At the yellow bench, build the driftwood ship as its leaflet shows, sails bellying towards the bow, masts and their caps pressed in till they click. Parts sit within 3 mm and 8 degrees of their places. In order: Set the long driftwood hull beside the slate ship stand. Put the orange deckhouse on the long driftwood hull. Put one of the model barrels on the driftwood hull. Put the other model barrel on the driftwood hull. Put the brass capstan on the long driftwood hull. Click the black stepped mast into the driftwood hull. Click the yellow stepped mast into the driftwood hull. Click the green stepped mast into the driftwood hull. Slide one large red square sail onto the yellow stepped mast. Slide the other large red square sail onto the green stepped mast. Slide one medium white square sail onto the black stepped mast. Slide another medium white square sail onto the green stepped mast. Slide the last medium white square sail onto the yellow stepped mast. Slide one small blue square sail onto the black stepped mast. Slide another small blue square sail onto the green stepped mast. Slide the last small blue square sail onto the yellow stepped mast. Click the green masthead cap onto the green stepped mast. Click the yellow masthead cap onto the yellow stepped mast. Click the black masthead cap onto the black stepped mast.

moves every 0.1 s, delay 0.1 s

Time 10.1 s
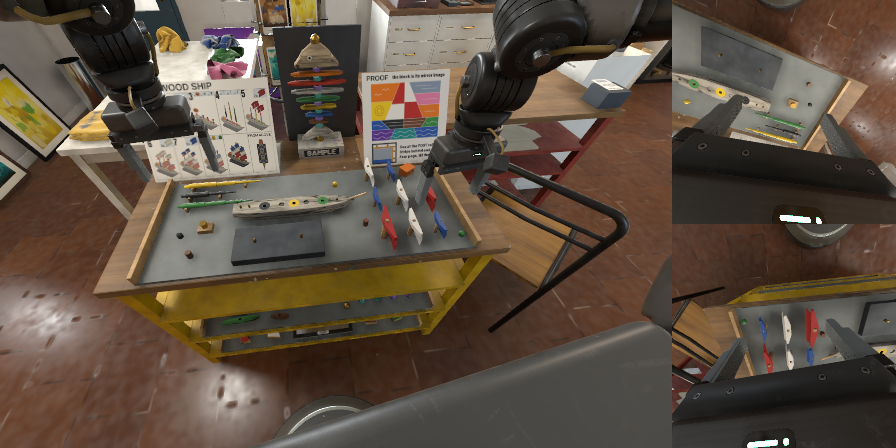C550 R559595350500600500403500475110e613511325 L431581352500600500403500475110e405502295

hold
B500500503
B500500511
B500500523
R498500500 L498500499 B500500535
B500500546
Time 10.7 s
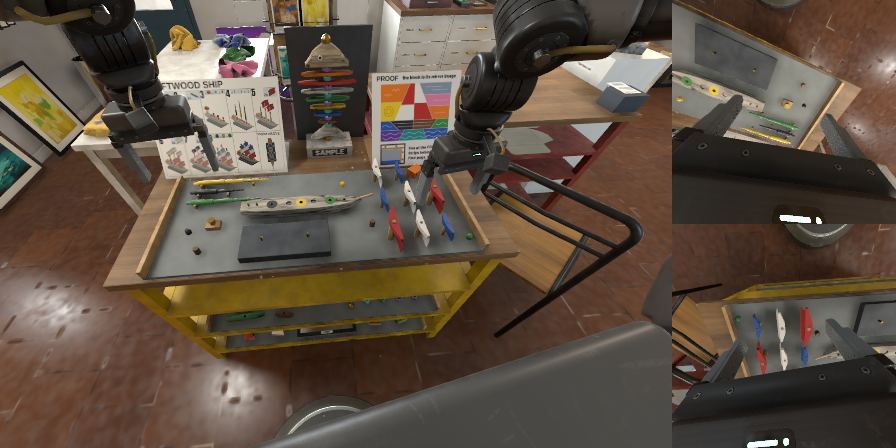C550 R559595350500600500403500475110e614511323 L431581352500600500403500475110e405502297

R497499500 B500500555
L498500499 B500500563
B500500570
B500500575
B500500578
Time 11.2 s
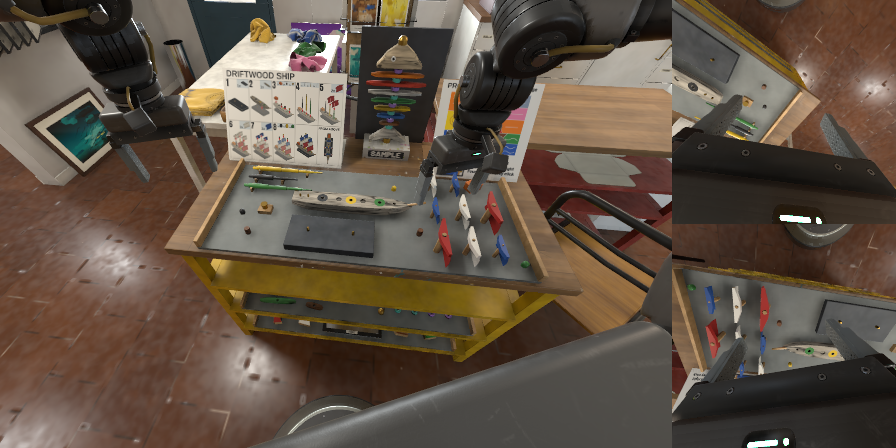C550 R558595350500600500403500475110e615511322 L430581351500600500403500475110e406502298

R499500500 B500500579
B500500578
B500500576
B500500573
B500500566
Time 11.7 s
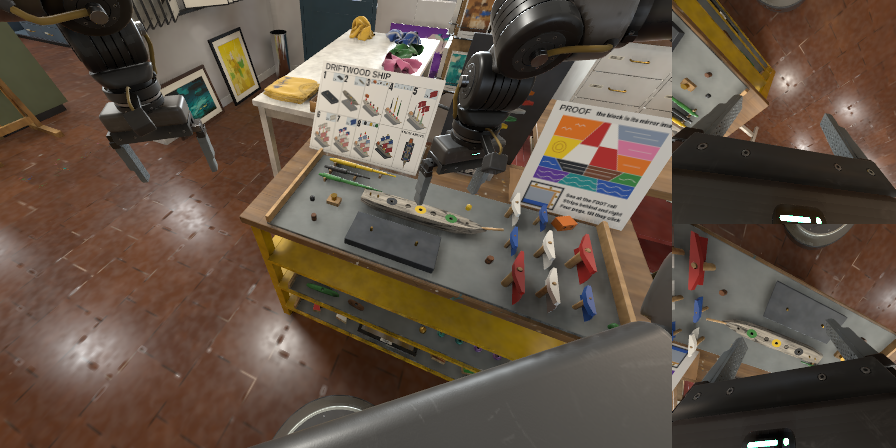C550 R558595350500600500403500475110e615511322 L430581351500600500403500475110e407502298

B500500559
B500500550
R502500499 B500500541
L502500500 B500500531
B500500519
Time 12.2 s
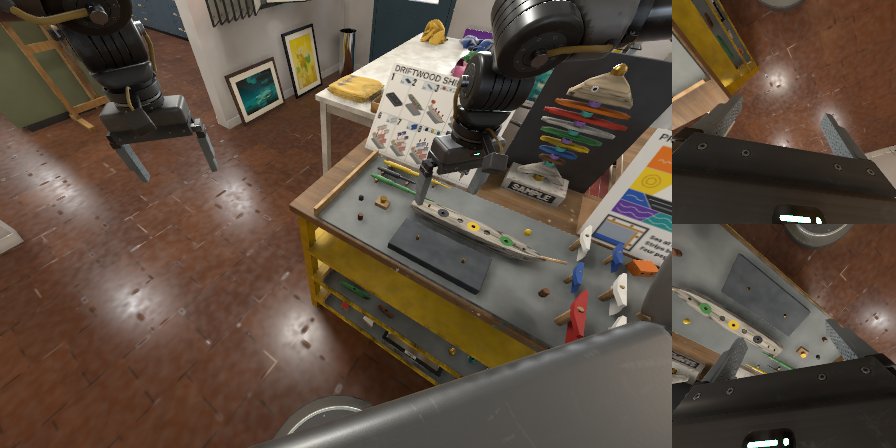C550 R559595350500600500403500475110e614511324 L430581351500600500403500475110e406502296

B501500508
R502500500 L502499501 B507500501
R502500500 B519500500
B532500500
B544500500
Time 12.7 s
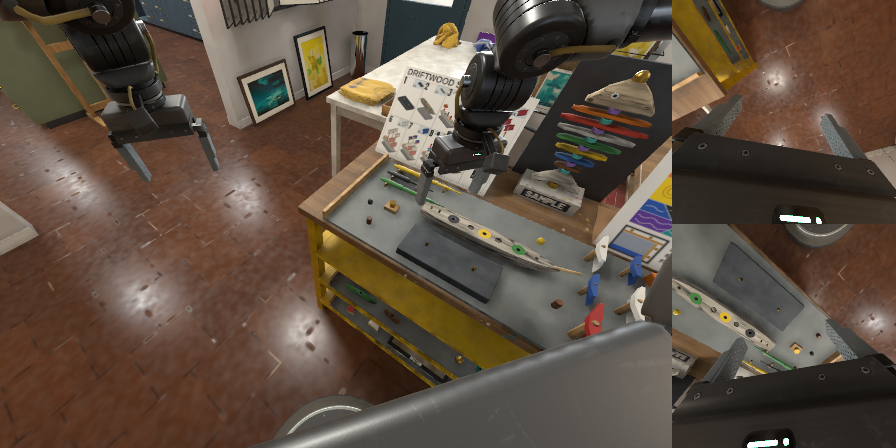C549 R559594350500600501403500475110e613511325 L431580352500600501403500475110e405502295

B554500500
B560500500
B562500500
B562500500
B557500500
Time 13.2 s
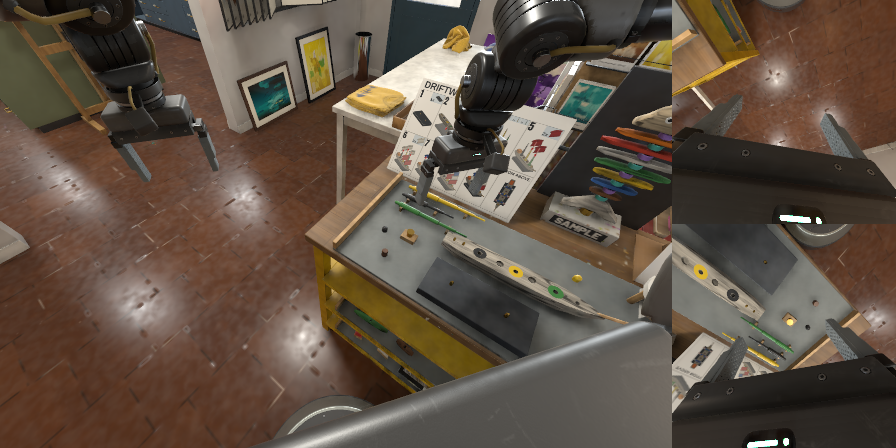C550 R559595350500600500403500475110e614511321 L431581352500600500403500475110e406502292

B550500500
B540500500
B528500500
B514500500
B504500497
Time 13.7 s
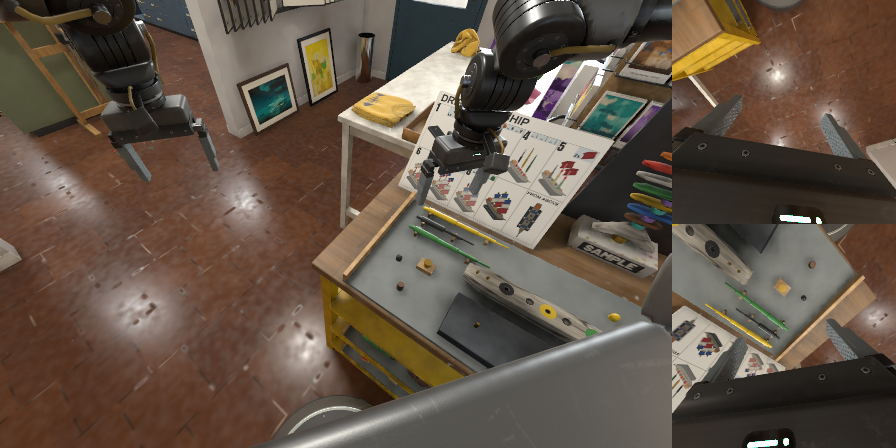C550 R559595349500600499403500475110e613511324 L431581351500600499403500475110e405502294

B500500489
B499500477
B500500465
R502501501 L502501502 B500500455
B500500445
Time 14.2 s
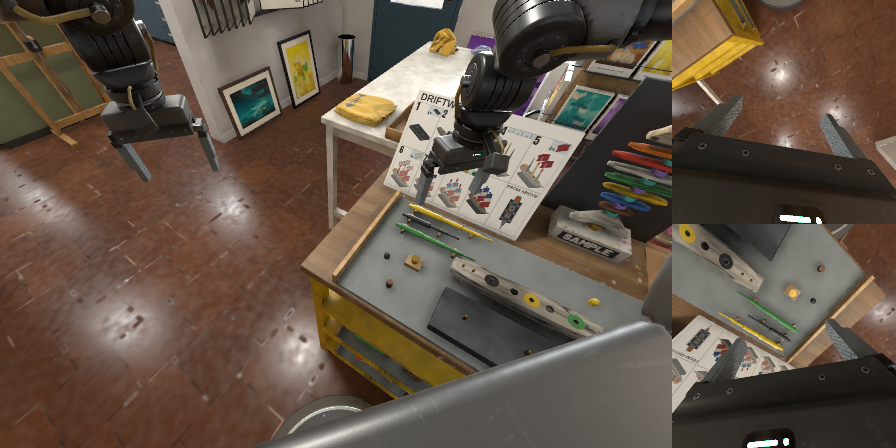C550 R559595350500600500403500475110e612511327 L431581352500600500403500475110e404502294

R502500499 L502499500 B500500436
R502499498 B500500430
B500500426
L501501500 B500500422
L501500500 B500500422
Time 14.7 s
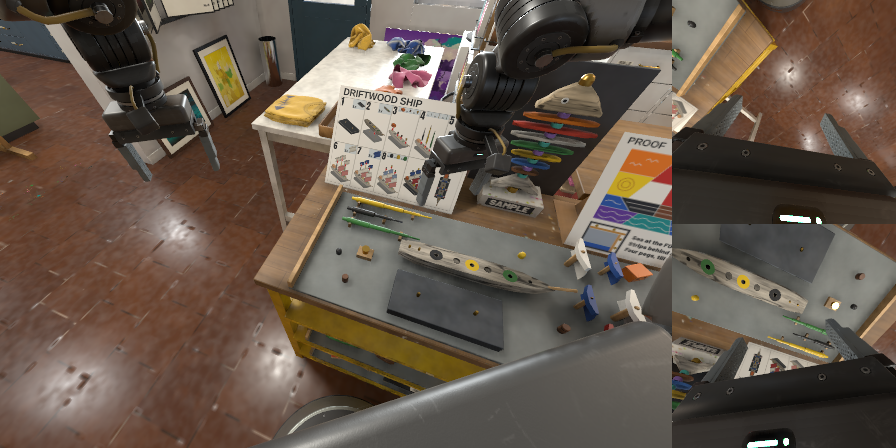C550 R559595349500600500403500475110e611511328 L431581352500600500403500475110e403502293

B500500421
B500500424
B500500428
B500500434
B500500440
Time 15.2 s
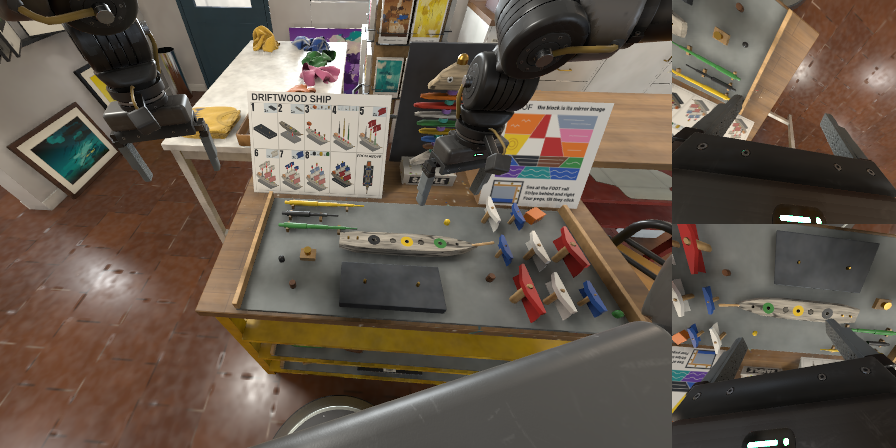C550 R559595349500600500403500475110e611511327 L431581352500600500403500475110e403502293

B500500448
R499500500 L499500499 B500500459
L498500499 B500500470
B500500481
R498499500 B500500492
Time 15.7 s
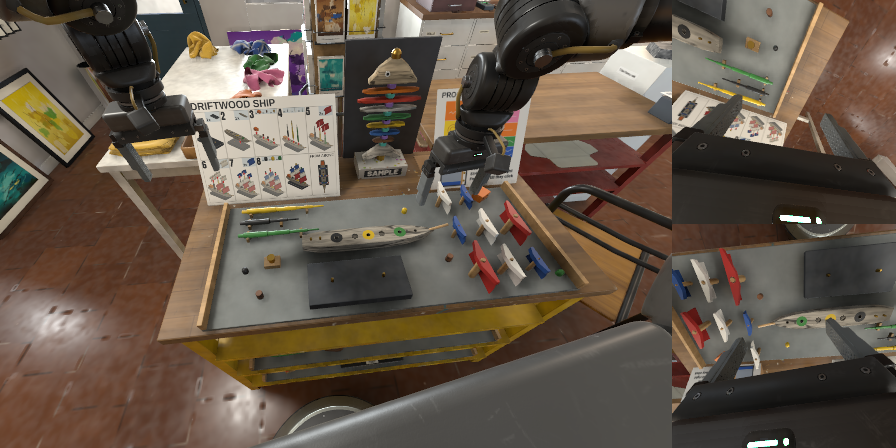C550 R559595350500600500403500475110e613511325 L431581352500600500403500475110e405502295

R498499500 L498500499
hold
R499500500
hold
hold
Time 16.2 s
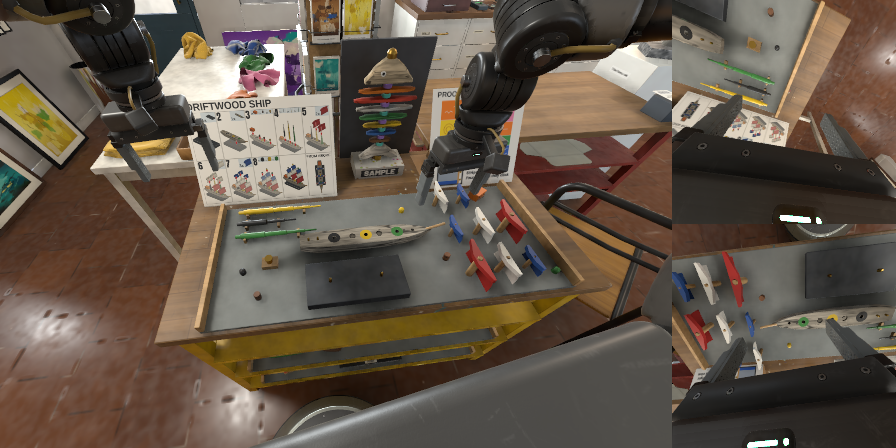C550 R559595350500600500403500475110e613511325 L431581352500600500403500475110e405502295

hold
hold
R500497500 L500497500
R500491500e500491500 L500491500e500491500
R500482500e500482500 L500482500e500482500
R500477499e500477500 L500477499e499477500
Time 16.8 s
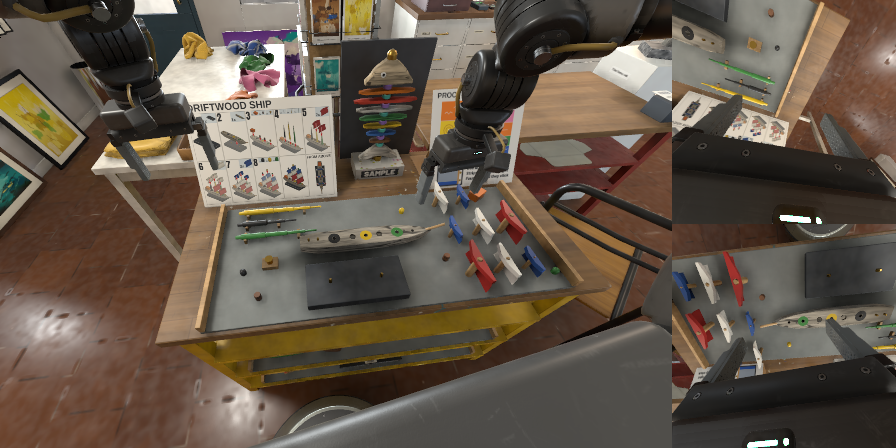C550 R559594350500600500403500475110e613511324 L431580352500600500403500475110e405502295

R500478499e500478500 L500478499e499478500
R500483500e500482501 L500483500e499482500
R500491500
R500498500 L500498500
hold
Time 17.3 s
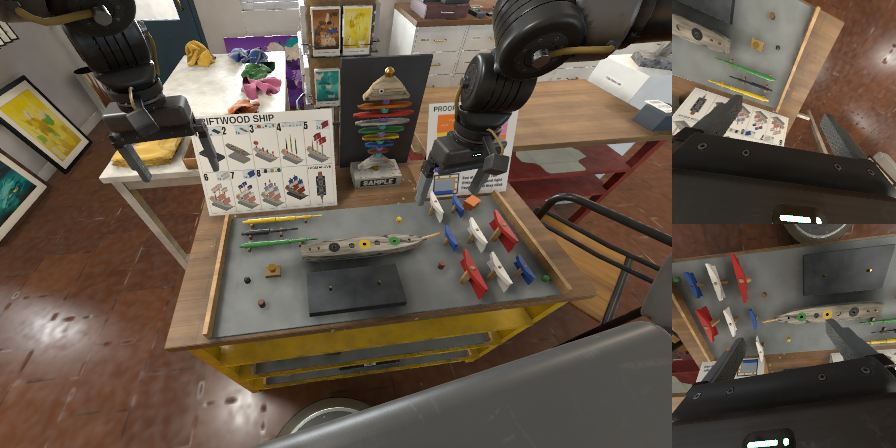C549 R559595350500600500403500475110e613511325 L431581352500600500403500475110e405502296

hold
hold
R494502501500494500474 L494497497499507500500
R487507503500487500500 L487495495498515500500
R477519506500477500500 L477499493496526500500
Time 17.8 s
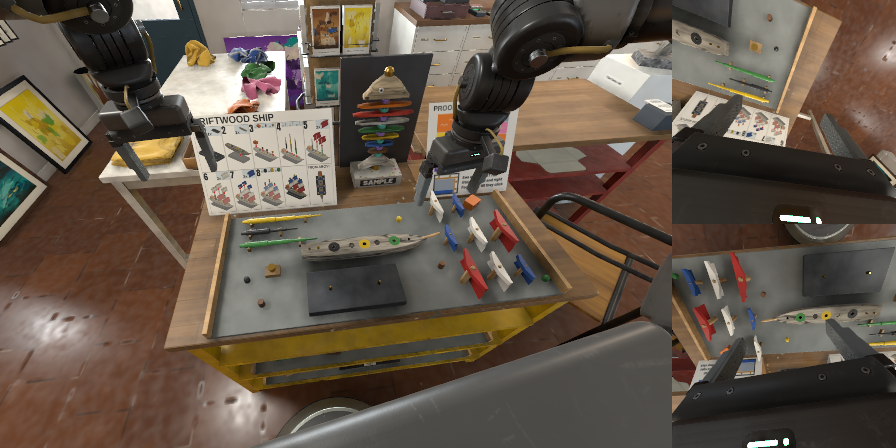C549 R558595350500600500405500470109e612511325 L429580351500600499402500481110e405502295

R470531508500469500500 L469506490494536500500
R464542510500463500500 L463512487493544501500
R462547511500461500500e459520528 L460515486493547502500e496494494
R462550510500459500500e456523526 L459516486493549503500e497493494
R463550510501460500500e456526523 L458515486494548504500e493499495
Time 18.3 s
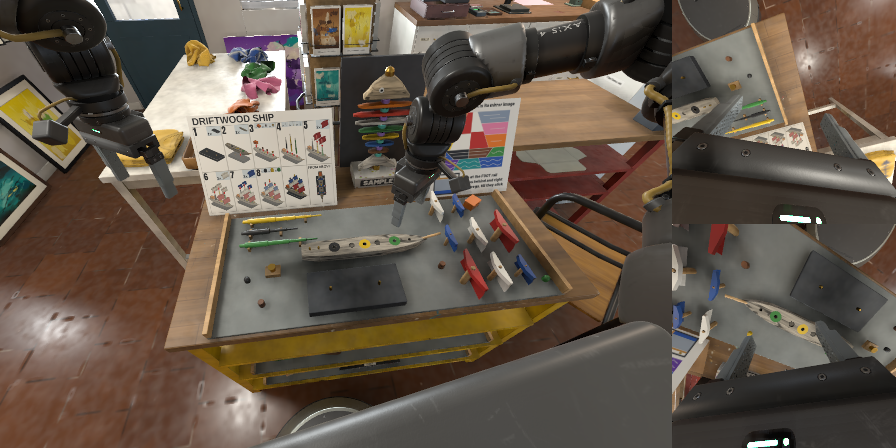C550 R542614354501600499437500423084e597518337 L413585345495599490412500547110e402500292

R463550509501461501500e457529520 L458515487495549505500e485504494
R464548510501462501500 L458515488496549506500e480505492
R468542509501467501500 L457516488497549507500e473506488
R475536507500474500500 L458516489498548508500e468507483
R483527504501482500500 L459516489499549508500e461511478
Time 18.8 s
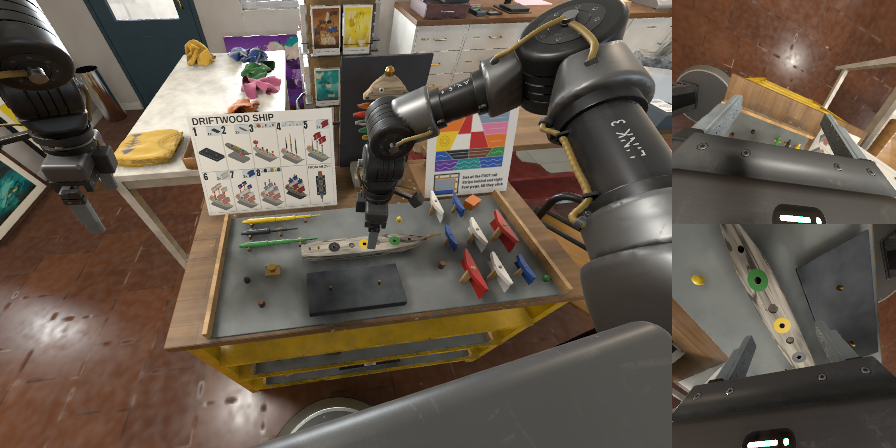C550 R524639359500600499499499400084e573534347 L390593339476597497485500599110e391502286

R489519502501488501500 L460515490501549508500e455516473
R493512501501493501500 L461515491502548507500e448523465
R496509501500496500500 L461515491503548507500e444530457
R498506501500498500500 L462515492504549506500e440541448
R499504501e502508501 L462516492505549506500e442548440
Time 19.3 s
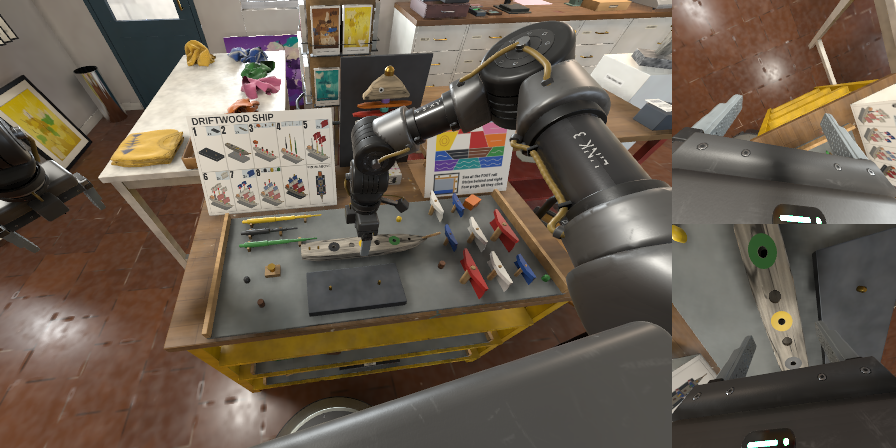C550 R520646360500600500512500401084e567539349 L370601335473593524565500576110e364515267

Re503507501 L463516491506548505500e450549434
L465516490507548504500
L469516491507545503500e471544437
L473517492507540501500
L479517494505530500500
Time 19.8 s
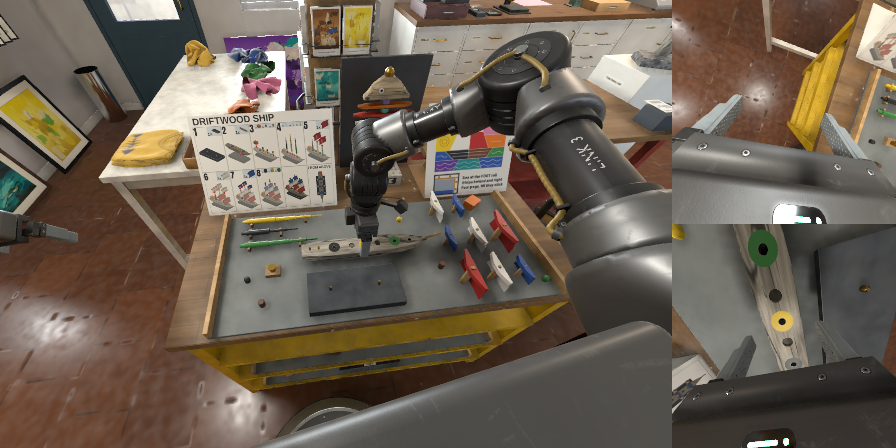C549 R520646361500600500512500401084e569540349 L355609331493589546599500515110e348533243

L487515497504519500500
L495509499502509500500
hold
hold
hold
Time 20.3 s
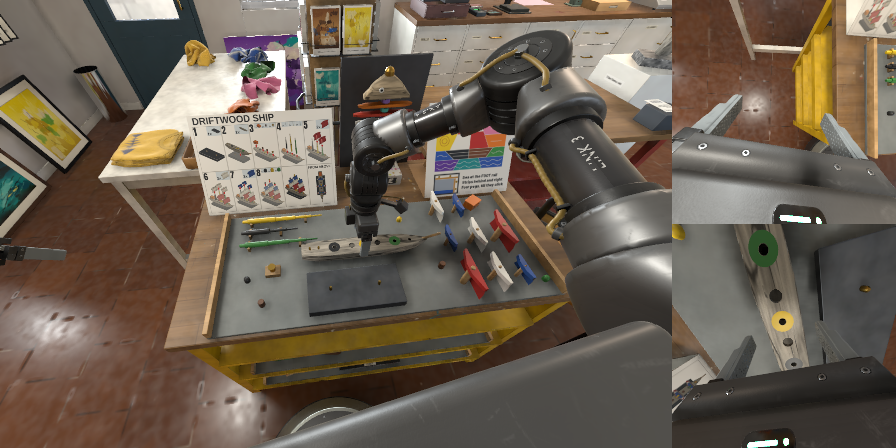C550 R520646360500600500512500401084e569540349 L350614329505587550600500491110e345541234

hold
R500507499500499500500
R501514499
R502520499
R501520500
R500518500
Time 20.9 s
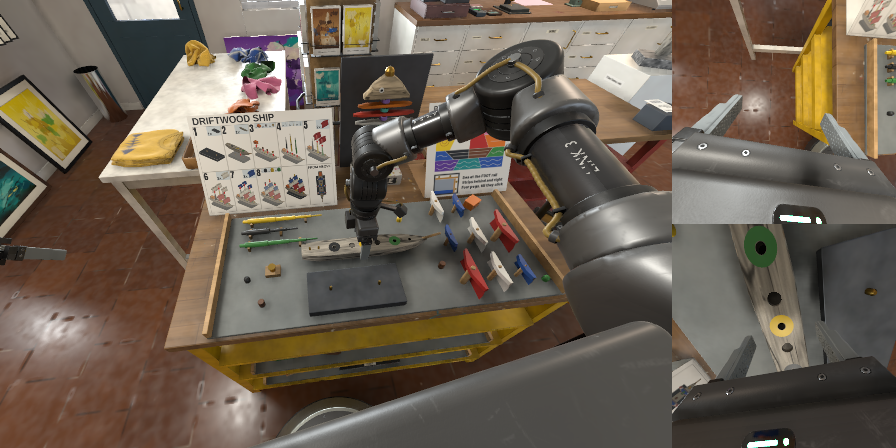C550 R520652360500600500513500401084e568545349 L350614329505587550600500491110e345541234

R500513500
R500507500
hold
hold
hold
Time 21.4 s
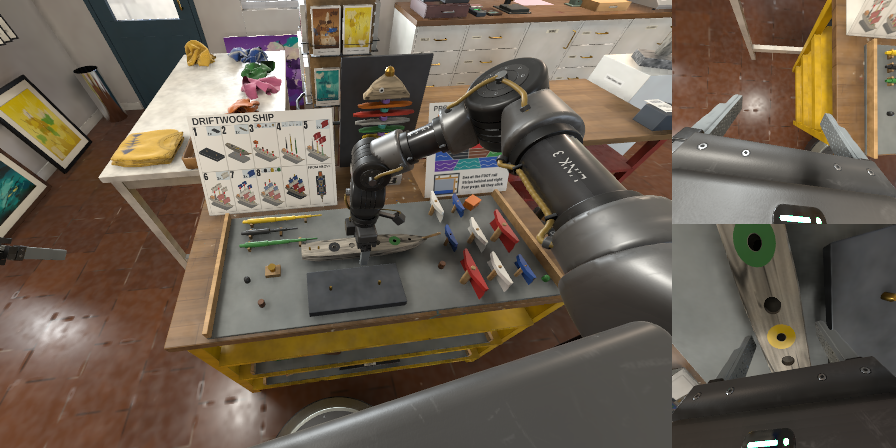C550 R520656360500600500513500401084e567548350 L350614329505587550600500491110e345541234

R500500500500500500460
R500500500500500500460
R500500500500500500460
R500500500500500500460
R500500500500500500460
R500500500500500500490
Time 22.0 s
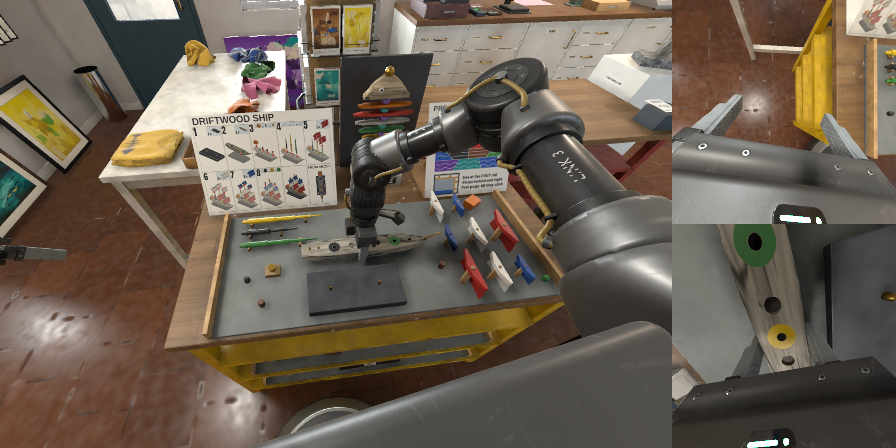C550 R520656360500600500513500401056e567548350 L350614329505587550600500491110e345541234

R500495500500500500490
R500487500500500500490
R499476495
R497467486e501474497
R493466471
R489475455
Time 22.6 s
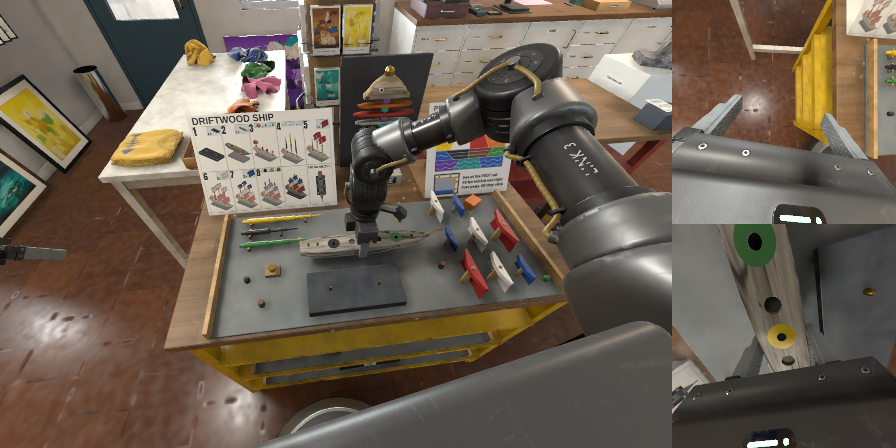C550 R519646357500600500512500401056e568539348 L350613329505587550600500491110e345540234

R487486448 L500500499
R487493451
R490497460
R493501471e484500500
R496503481
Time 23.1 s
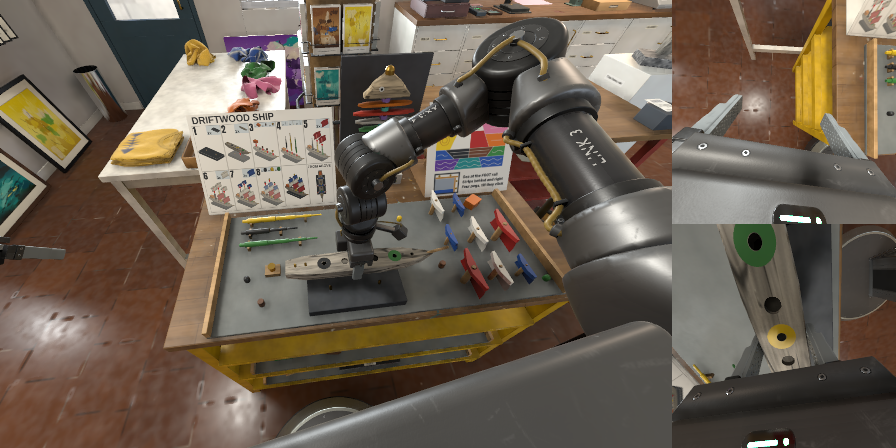C550 R514641334500600500512500401056e562537348 L350613329505587550600500491110e345540234

R497504489
R498504493
R499503497
R500502499
hold
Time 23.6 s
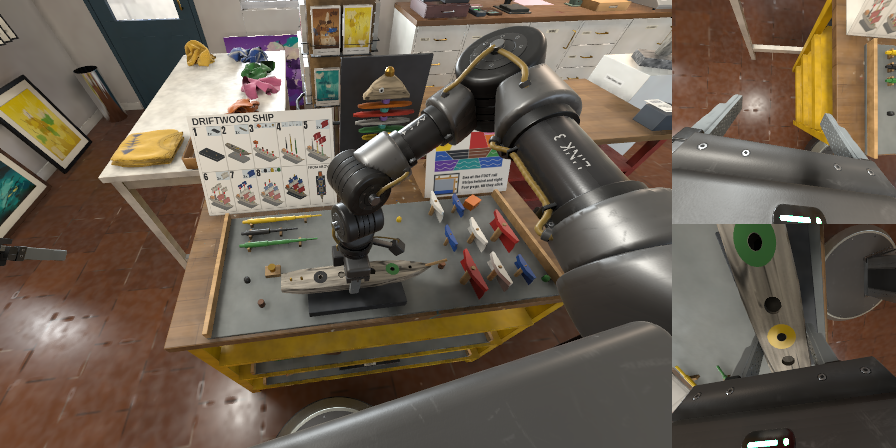C550 R512644330500600500513500401056e559540349 L350614329505587550600500491110e345541234

hold
hold
R500500500
R500502499
R500504499
R500505500
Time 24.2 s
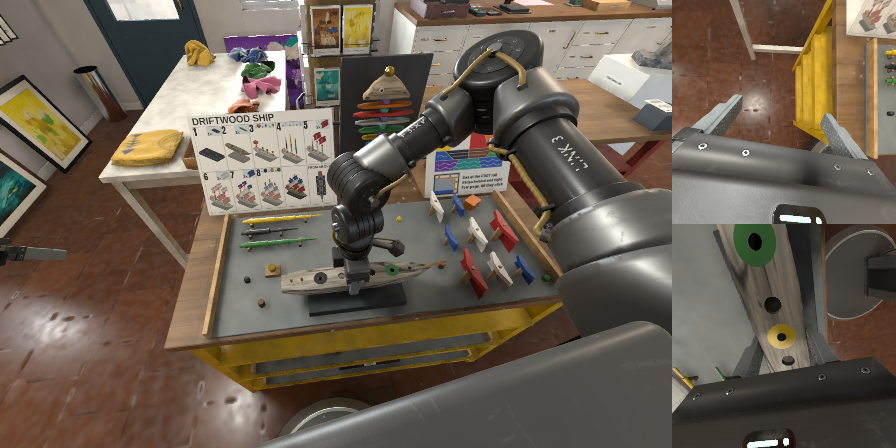C550 R512645330500600500513500401056e559541349 L350614329505587550600500491110e345541234

R500505500
R500505500
R501505499
R501505500
R500506500
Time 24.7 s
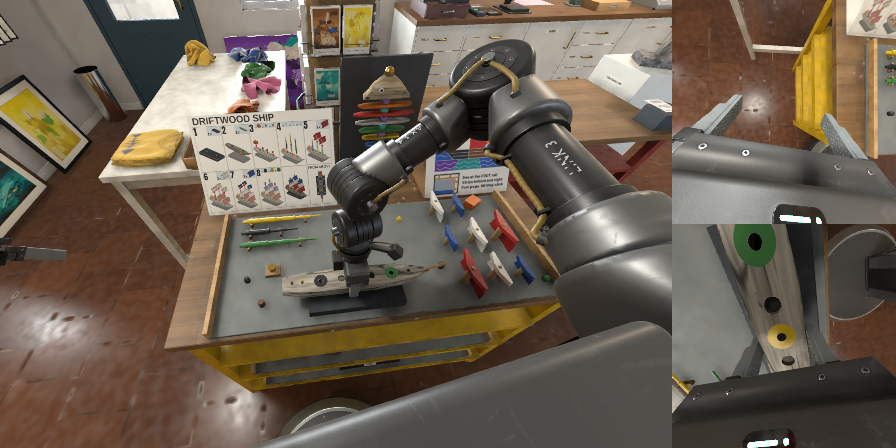C550 R512648330500600500513500401056e559543349 L350614329505587550600500491110e345541234

R500506500
R500505499
R500503499
hold
R500500500
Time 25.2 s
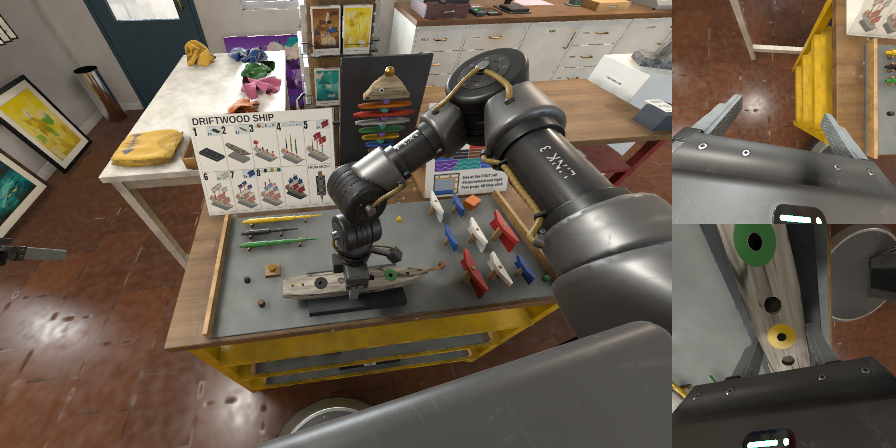C550 R512650330500600500513500401056e558545349 L350614329505587550600500491110e345541234

hold
hold
R501501500500500500528
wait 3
R500500500
hold
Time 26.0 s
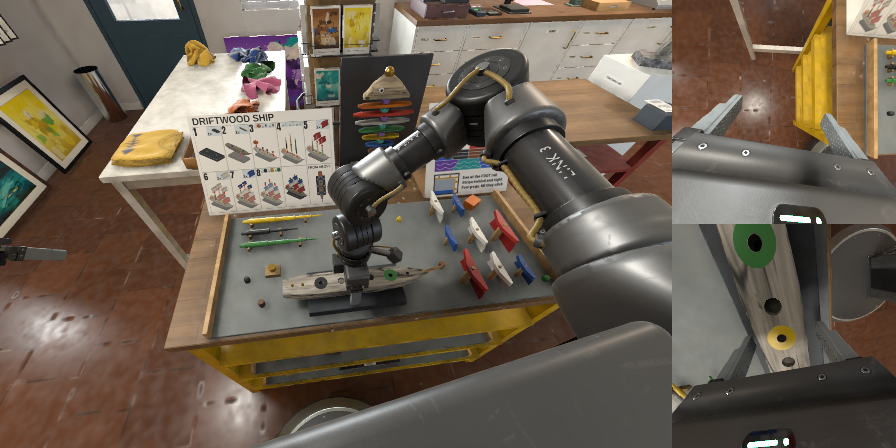C550 R512651330500600500513500401084e558546349 L350614329505587550600500491110e345541234

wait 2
R500489500
R501477501
R505463504500499499500e507466496
R512457508500498498500
R529466521501495497500
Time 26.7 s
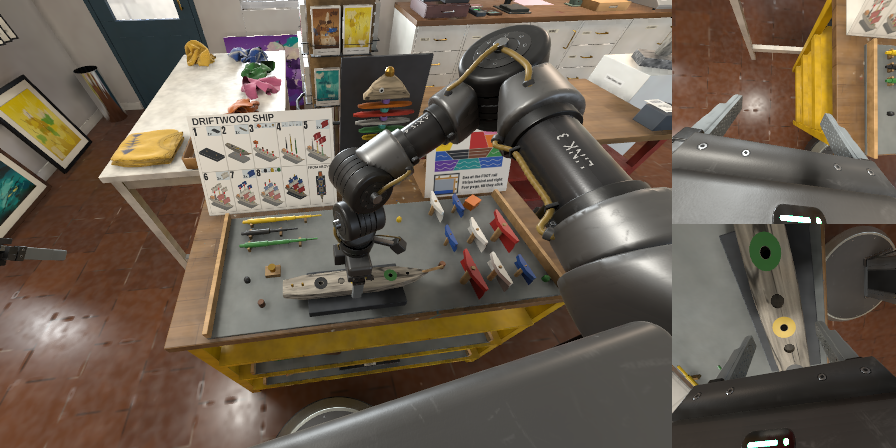C550 R514640331500600500513500401084e560539349 L350614329505587550600500491110e345541234

R545483533501493496500
R556496541500492495500e545492494
R557502543501492495500e544498494
R556503542501492495500e544508494
R556503541502491494500e543509493
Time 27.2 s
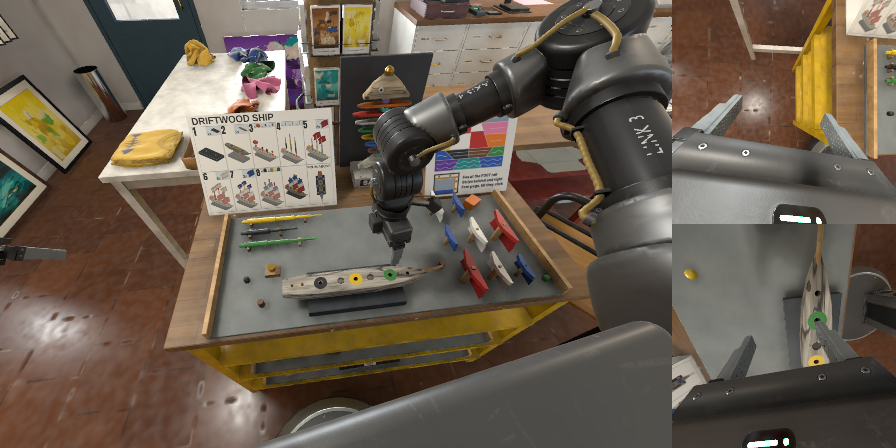C550 R540634350508600502527500404084e584531345 L350614329505587550600500491110e345541234

R557503541502491494500
R556503543503491494500
R556503543503492495500e528509492
R556503543503492495500e527511492
R556503542503491495500e525512492
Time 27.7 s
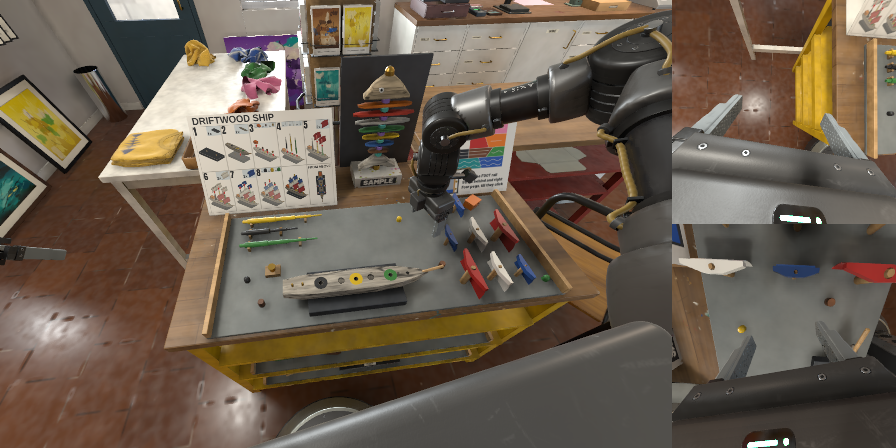C550 R565635369516599507540500408084e598533341 L350614329505586550600500491110e345541234

R556503543503491495500e522516493
R556503544503491495500e518516494
R555503544504492495500e515517495
R555504544504491494500e510518497
R555505543504491495500e507521499
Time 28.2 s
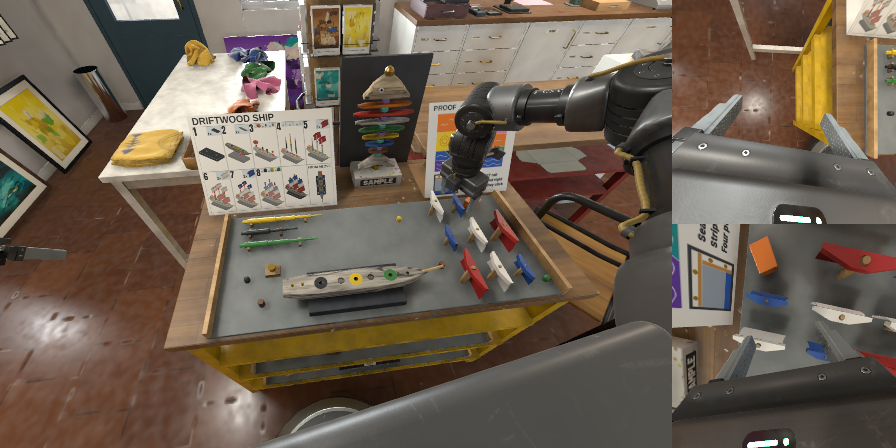C550 R596637393523596514555499416084e609542338 L350614329505586550600500491110e345541234

R550510539504492495500e504524500
R543514534504494496500
R530518524503495497500
R518518516
R507515509502498499500
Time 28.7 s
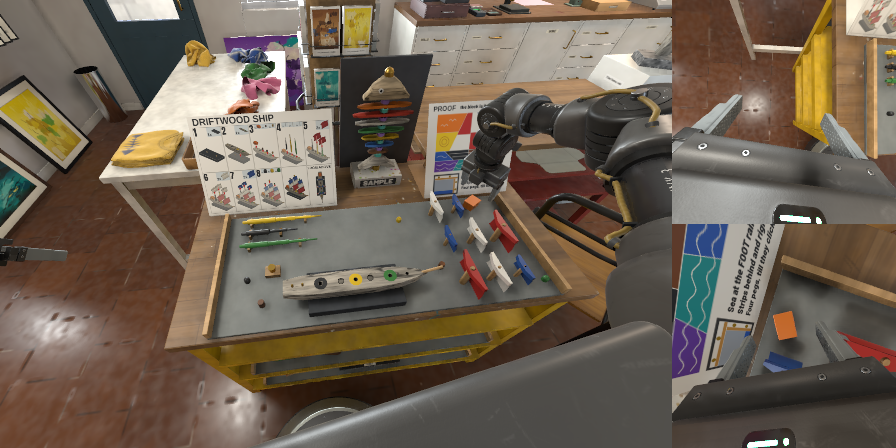C550 R615645407526594520563499422084e608553339 L350614329505587550600500491110e345541234

R503512505
R501508502
R501506500e502508498
hold
hold
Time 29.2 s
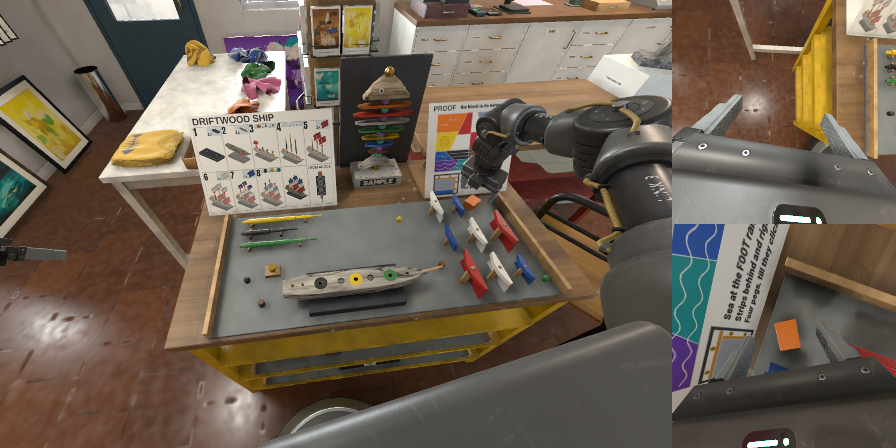C550 R616648408527594522564500423084e607556339 L350614329505587550600500491110e345540234

hold
hold
R500510499499501500469
R501519498
R501523499
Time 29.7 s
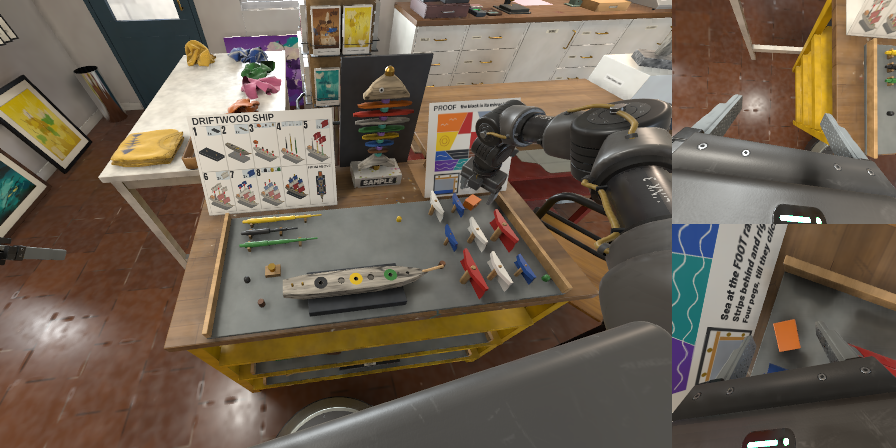C549 R617650408527594521563499422084e607557339 L350614329505586550600500491110e345540234

R500519500
R500511500
hold
hold
hold
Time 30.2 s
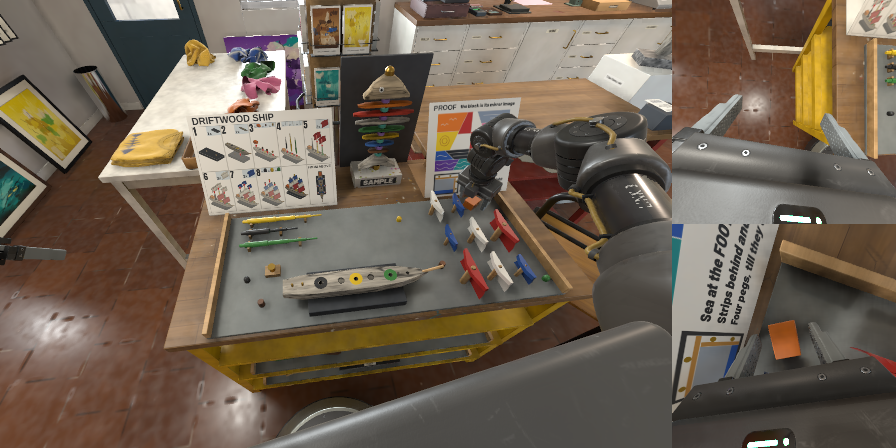C550 R617657408527594521563499422059e605562340 L350614329505587550600500491110e345540234

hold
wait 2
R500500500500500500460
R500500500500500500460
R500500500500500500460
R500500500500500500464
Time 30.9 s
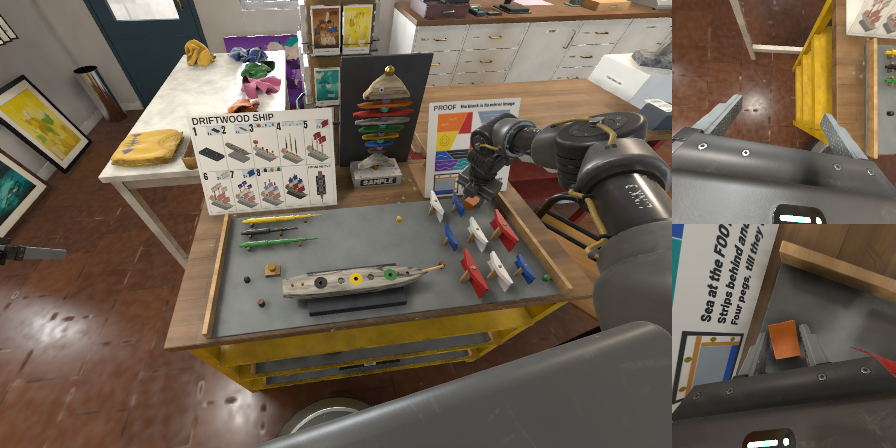C550 R617657408527594521563499422036e605562340 L350614329505587550600500491110e345540234

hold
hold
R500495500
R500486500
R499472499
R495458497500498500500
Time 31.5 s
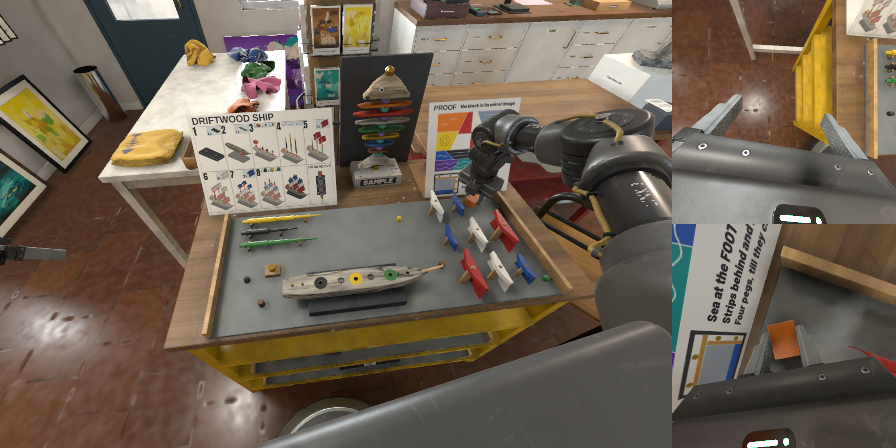C550 R617652408527594521563499422033e607559339 L350614329505587550600500491110e345540234

R483455490500491500500
R464464479500481500500
R449478470500472500500
R441488467500468500500e518486488
R439495466499467500500e510488492
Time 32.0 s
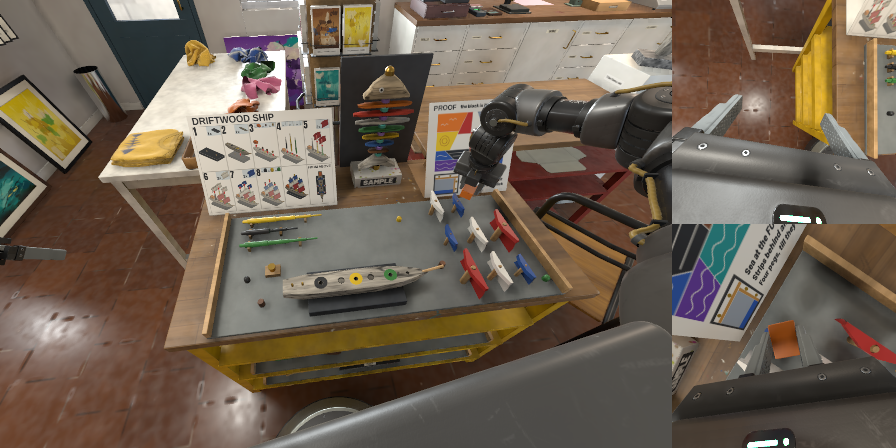C549 R598636398519594530586500448033e618547333 L350614329505587550600500491110e345541234

R438498466499467501500
R437500465499467501500
R438498464499467500500
R438499464499467500500
R437499463500466500500e486497509
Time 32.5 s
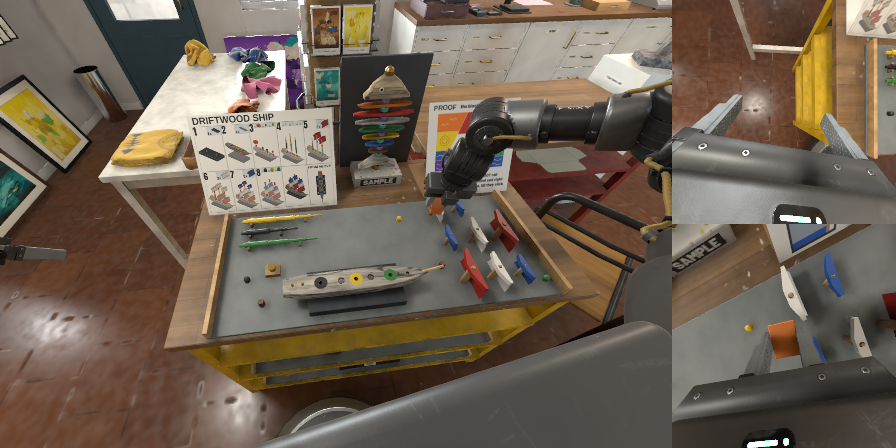C550 R571635382502594535600499496033e619544332 L350613329505587550600500491110e345540234

R436500463500466501500e480495512
R437499463499467501500e476497514
R437499463499467500500e471499516
R438498463499467500500e469500516
R438498462500467500500e463500517
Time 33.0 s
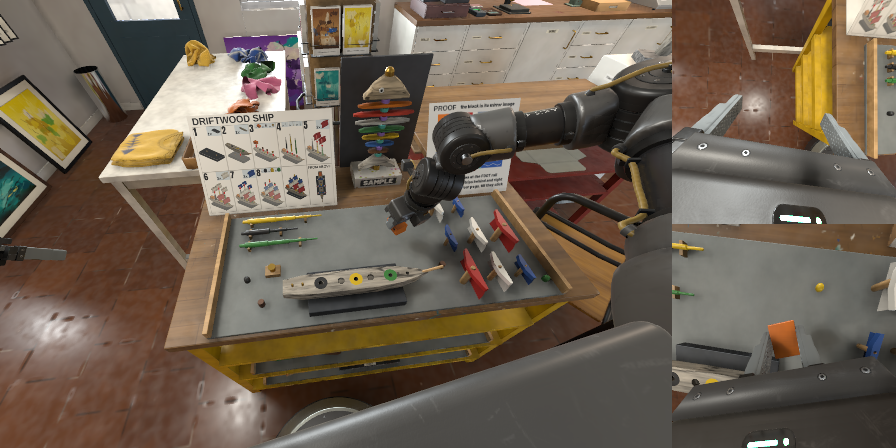C550 R536634362482594529583499556033e605543340 L350614329505587550600500491110e345541234

R438498462500467501500e460500516
R439498462500467501500
R440498461499467500500
R440497461499467500500
R440498462499467500500e445500509
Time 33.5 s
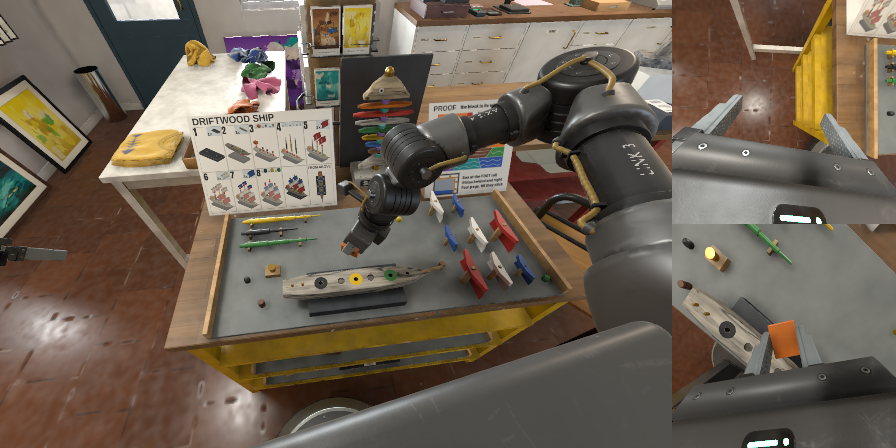C550 R505633343469594514539499592033e582544348 L350614329505587550600500491110e345541234

R444499464500469501500e448501506
R449500467500472501500e452501503
R458501473500477501500
R470504480500483500500
R481504487500489500500
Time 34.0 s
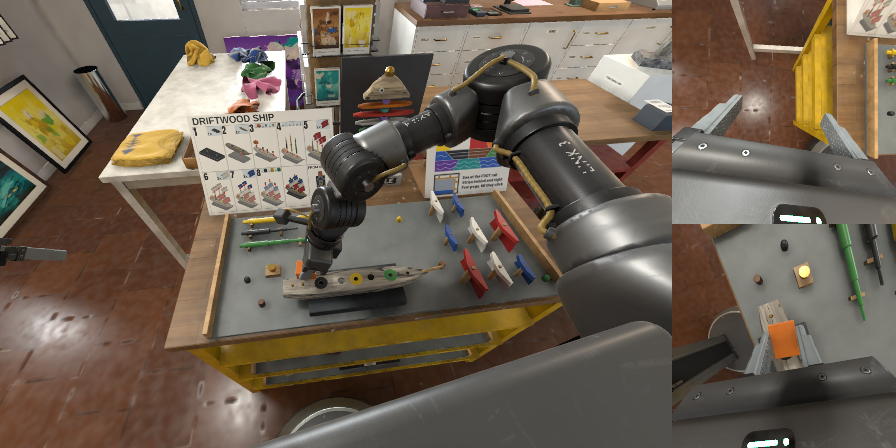C550 R483633329466594500497499600033e562544349 L350614329505587550600500491110e345541234

R489505492500493500500
R494504496
R497504498500498500500
R499503499
hold
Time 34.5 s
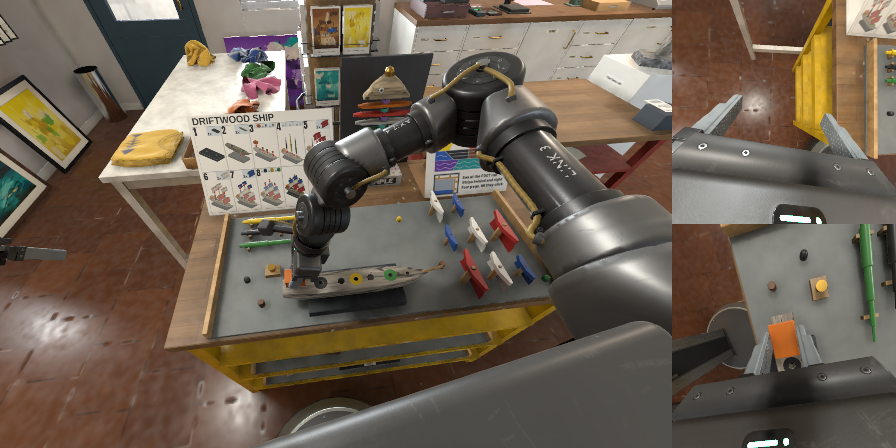C550 R479635326466594497488499599033e555546349 L350614329505587550600500491110e345541234

hold
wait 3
R501501500
R502503499
R502505499
R502505499
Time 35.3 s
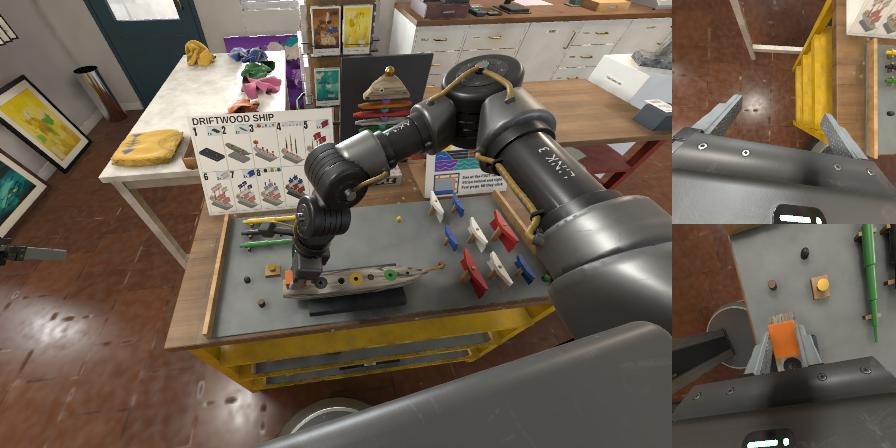C550 R479636326466594497488499599033e555547349 L350614329505587550600500491110e345541234

R501506500
R501506500
R500506500
R500506500
R500506500
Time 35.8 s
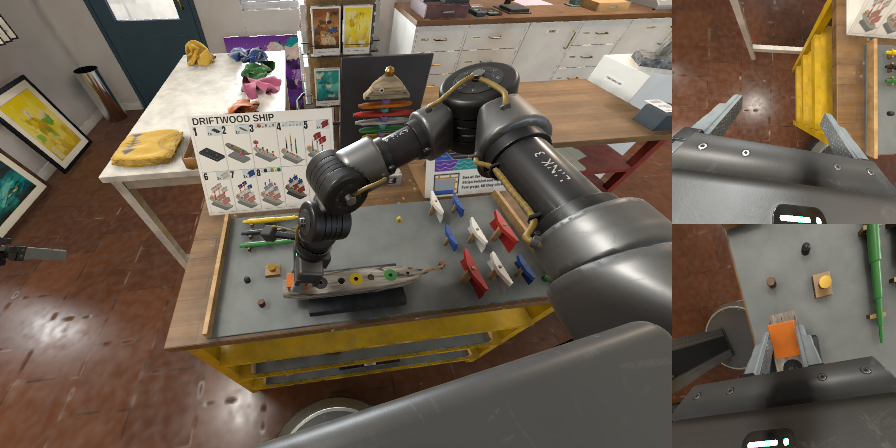C550 R479640326466594497488499599033e555550349 L350614329505587550600500491110e345541234

R500504500
R500500500
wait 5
R500500500500500500522
hold
hold
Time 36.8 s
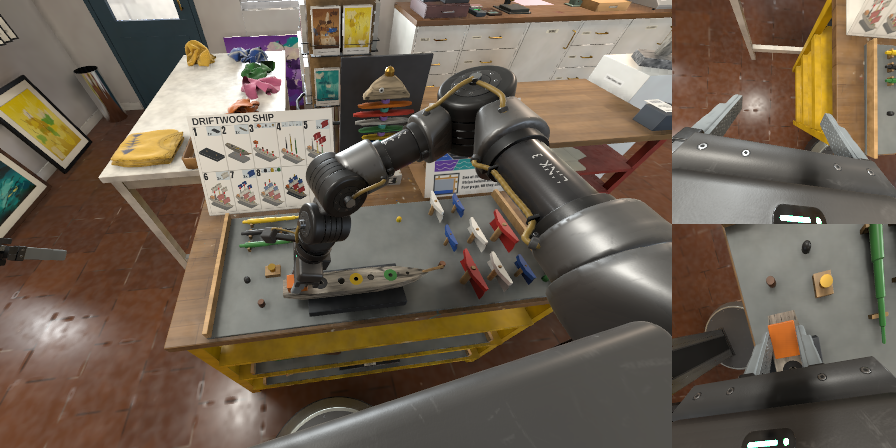C550 R479640326466594497488499599033e555550349 L350614329505587550600500491110e345541234

hold
R501500500
hold
hold
hold
